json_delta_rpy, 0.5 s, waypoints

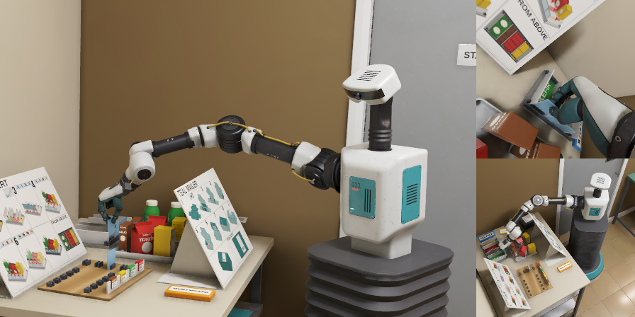R 406 -752 949, -19 -19 -96, 61 -79 4, 0, tips 15 40 123, 23 54 125, 6 53 125, -10 43 56, -22 42 51. Base. Camera 1572 1006 1470, -70 -70 -14, -72 70 5

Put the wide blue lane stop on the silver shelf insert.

{"arm": {"position": {"x": -4.7, "y": -3.3, "z": -7.3}, "rotation": {"roll": 2.8, "pitch": -4.1, "yaw": -0.1}, "thumb": {"thumb_x": 2.8, "thumb_y": 18.6, "thumb_z": -8.2}, "index": {"index_x": -1.7, "index_y": -10.0, "index_z": -4.0}, "middle": {"middle_x": -0.3, "middle_y": -8.7, "middle_z": -4.6}, "ring": {"ring_x": -0.2, "ring_y": -0.7, "ring_z": 0.2}, "little": {"little_x": 0.3, "little_y": 0.1, "little_z": 0.0}}, "base": {"forward": 0.2, "left": 0.0, "turn_left": 0.0}}
